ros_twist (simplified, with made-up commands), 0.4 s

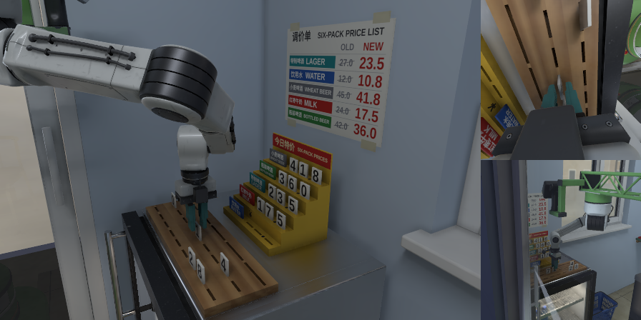R 703 38 62, 0 0 -100, -100 -6 0, 21. Base. Camera 490 -752 492, 37 88 -30, 92 -40 -1

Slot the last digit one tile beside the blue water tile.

twist: {linear: {x: 0.001, y: -0.001, z: -0.015}, angular: {x: 0.00, y: 0.00, z: 0.00}}
gripper: {position: 0.000}
cmd_vel: {linear: {x: 0.000, y: 0.000}, angular: {z: 0.000}}
